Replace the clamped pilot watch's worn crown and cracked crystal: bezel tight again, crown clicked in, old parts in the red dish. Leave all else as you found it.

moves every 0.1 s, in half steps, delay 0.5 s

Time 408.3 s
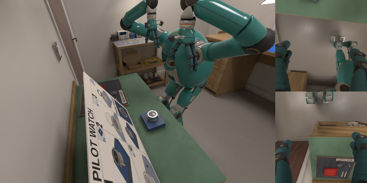C535 R518559476499600500541500409126t500425646i512574647m488574647e474533525 L546559387499600500458500591126t500575645i512426647m488426647e611536373

hold
B500501500
B501503500
B502507499
B502510499
B503513499
B504517499
B505520498
B505522498
B506525498
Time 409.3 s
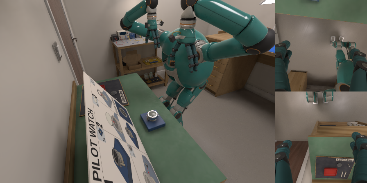C535 R518559475499600500541500409126t500425646i512574647m488574647e474533524 L546559386499600500459500591126t500575645i512426647m488426647e611536371

B506528498
B507530497
B507531497
B508534497
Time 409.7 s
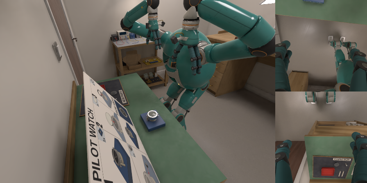C535 R520559468499600500541500409126t500425646i512574647m488574647e475533517 L547559379499600500459500591126t500575645i512426647m488426647e612536364

B508535497
B509537497
B509538497
B509539496
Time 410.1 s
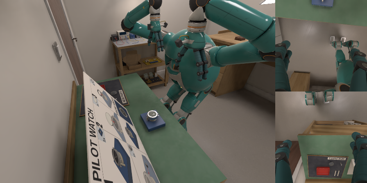C535 R522559456499600500540500408126t500425646i512574647m488574647e478533506 L549559367499600500460500591126t500575645i512426647m488426647e613536352

B509539496
B509539497
B509539497
B509539497
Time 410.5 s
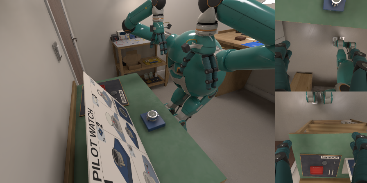C535 R524559441499600500539500408126t500425646i512574647m488574647e481533492 L550559353499600500460500592126t500575645i512426647m488426647e615536337

B509538496
B509537496
B508536497
B508534497
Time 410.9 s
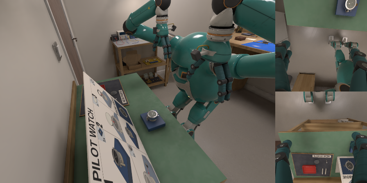C535 R527559425499600500538500408126t500425646i512574647m488574647e484533476 L552559336499600500461500592126t500575645i512426647m488426647e616536319

B508532497
B507531497
B506529498
B506526498
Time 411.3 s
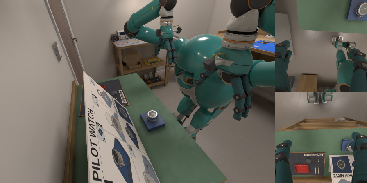C535 R529559409499600500537500407126t500425646i512574647m488574647e487533460 L553559319499600500462500593126t500575645i512426647m488426647e617536302

B506523498
B505520498
B504518499
B503515499
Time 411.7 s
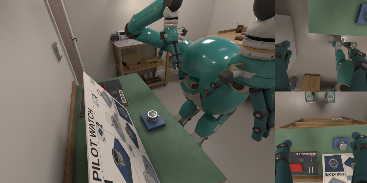C535 R531559395499600500536500407126t500425646i512574647m488574647e490533447 L554559305499600500463500593126t500575645i512426647m488426647e618536288

B502511499
B502508499
B501505499
hold
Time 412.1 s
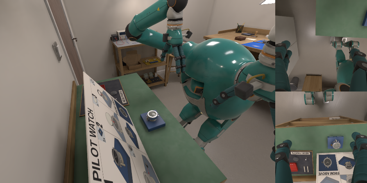C535 R533559385499600500536501407126t500425646i512574647m488574647e491533437 L555559295499600500464500593126t500575645i512426647m488426647e619536277

hold
hold
hold
hold
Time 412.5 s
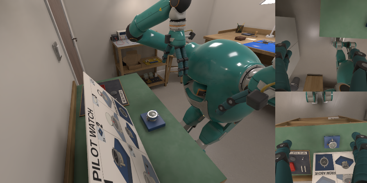C535 R533559379499600500536501407126t500425646i512574647m488574647e492533432 L556559290499600500464500593126t500575645i512426647m488426647e620536272

hold
hold
hold
hold
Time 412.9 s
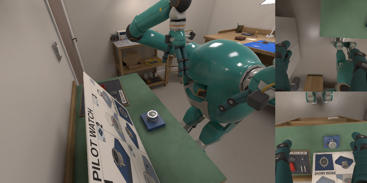C535 R534559379499600500535500407126t500425646i512574647m488574647e492533431 L556559290499600500464500593126t500575645i512426647m488426647e620536271

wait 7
R491510496498480501500t500501500i500499500m500499500e498496513 Lt500498500i500502500m500502500
R481522490494460501500t500510500i500490500m500490500e496494525 Lt500490500i500510500m500510500
R474530487491446500500t500512500i500488500m500488500e494496533 Lt500488500i500512500m500512500
R470534485491436500500t500511500i500489500m500489500e493498536 Lt500489500i500511500m500511500
R468536484492432502500t500508499i500490499m500490499e491508528 Lt500492500i500511500m500511500
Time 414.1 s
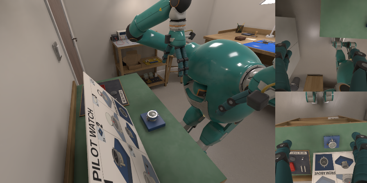C535 R533559379499600500535500407126t500425646i512574647m488574647e492533431 L556559289499600500464500593126t500575645i512426647m488426647e620536271

R468536484490432503500t500506500i500489500m500489500e484532516 Lt500494500i500511500m500511500
R469536483489432501500t500506500i500489500m500489500e481548506 Lt500494500i500511500m500511500
R469536483491432500500t500506500i500488500m500488500 Lt500494500i500511500m500511500
R469536483490432503500t500507500i500489500m500489500 Lt500493499i500511496m500511496
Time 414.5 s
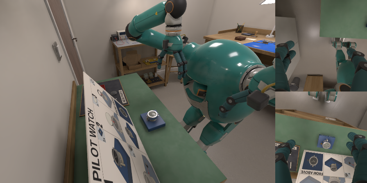C535 R529564377500600496563497422111t500435646i512563647m488563647e491532436 L556559289499600500464500593112t500565646i512437647m488437647e620536271

R468536484490434506500t500508500i500489500m500489500 Lt500493499i500511492m500511492
R468534484489434509500t500508500i500488500m500488500 Lt500492500i500509492m500509492
R469536483487432510500t500509500i500488500m500488500 Lt500491497i500505493m500505493
R469536483487432510500t500509500i500488500m500488500e491542512 Lt500491494i500503496m500503496
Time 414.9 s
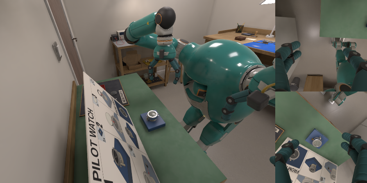C535 R523572373502599490593494463091t500443646i512551647m488551647e488538440 L556559289499600500464500593091t500557646i512449647m488449647e620536271

R470536485487434510500t500509500i500488500m500488500e494536513 Lt500491490
R469536486487434510500t500510500i500488500m500488500 Lt500494498i500502499m500502499
R470536485487436510500t500512500i500487500m500487500 Lt500493501i500505498m500505498
R473532485489444509500t500512500i500494500m500494500 Lt500500499i500499500m500499500
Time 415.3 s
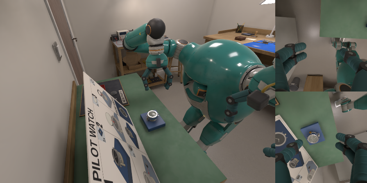C535 R516580369504599485599498513069t500452646i512538647m488538647e485549441 L556559289499600500464500593069t500548645i512462639m488462639e619536271

R480522489491456508500t500513500i500494500m500494500 Lt500499498i500500499m500500499
R490512494496476505500t500513500 Lt500497497i500502500m500502500
Rt500503499i500496499m500496499 Lt500501497i500498500m500498500
Rt500510496i500491497m500491497
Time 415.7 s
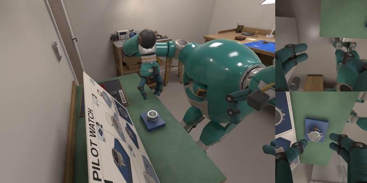C535 R509588366508597478580507559044t500463646i512524647m488524647e483558443 L556559289499600500464500593056t500538639i512465636m488465636e620536271

R500500500t500503499i500498499m500498499
Rt500509498i500495499m500495499
Rt500512496i500493497m500493497
Rt500498501i500503501m500503501 L501504497500504500500
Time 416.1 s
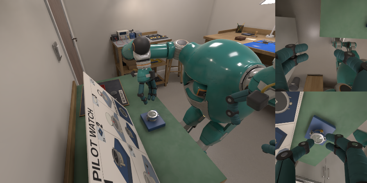C535 R506592364510597476562513578022t500478646i512517647m488517647e483564444 L556559289499600500464500593051t500535637i512467636m488467636e620536271

Rt500496503 L499508494501506502500
L498512492503510501500
Ri500504501m500504501 L498516492503514501500
L497520490502518503500
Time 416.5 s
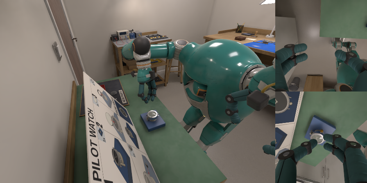C535 R505592364510597476562513578010t500485644i512512645m488512645e483564444 L556559289499600500464500593056t500537635i512464636m488464636e620536271

L496526489502520503500
L493530488504524502500
L489534493504530502500e496528489
L485536495505534504500e492534486
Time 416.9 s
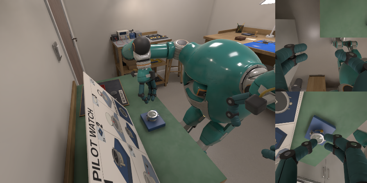C535 R506592364510597476562513577015t500483646i512515646m488515646e483564444 L556561288499600501470499595056t500537635i512464636m488464636e620537270

L478540499505542504500e487538485
L477544504505542504500e480538486
L474546508505544504500e477534488
L471544514503548505500e471532489
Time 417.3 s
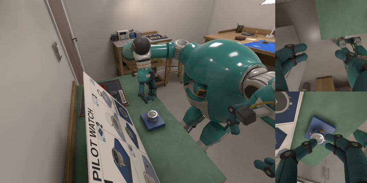C535 R506592364510597476562513577016t500483646i512516646m488516646e483564444 L554567286497600504486496599056t500537635i512464636m488464636e621542269

L466542522503552505500
L463542528503554505500e463528491
L463538533500556504500e458520494
L464536537499556505500e452516497
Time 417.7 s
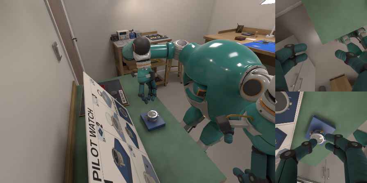C535 R505592364510597476562513577016t500483646i512516646m488516646e483564444 L550576286496600508516493598056t500537635i512464636m488464636e618549266

Re500502500 L463532540498556504500e453512499
L466530540498556504500e451506503
L468526541496556505500e452504504
L473522541495552503500e455500502
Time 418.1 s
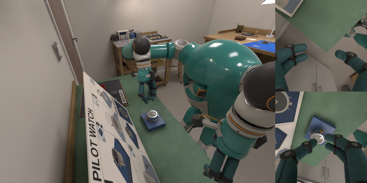C535 R505592364510597476562513577016t500483646i512516646m488516646e483564444 L543585291497599511553492585056t500537635i512464636m488464636e611556263

L476518539495548503500e459492505
L479518535493546504500e460492507
L484514532492542502500e463490507
L485510527494536501500e467488507
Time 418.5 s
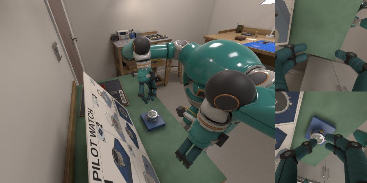C535 R505592364510597476562513577016t500483646i512516646m488516646e483565444 L535592299499599510584496555056t500537635i512464636m488464636e600559263

Re500496500 L488508523496530500500e474486508
L492506518496524500500e481492506
L494504513496518500500e489490504
L497502506497512499500
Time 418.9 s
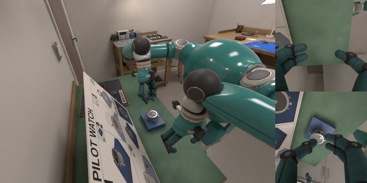C535 R506592364510597476562513577016t500483646i512516646m488516646e483564444 L530596307500600505598499521056t500537635i512464636m488464636e591558264

L498500504500506500500
hold
hold
R500514500
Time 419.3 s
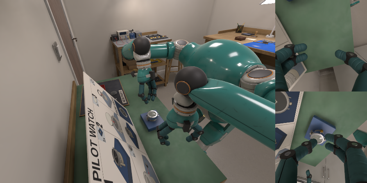C535 R506592364510597476562513577016t500483646i512516646m488516646e483564444 L527598312500600501600500500056t500537635i512464636m488464636e585556266

R497530499
R497542499
R497546499
R499542498
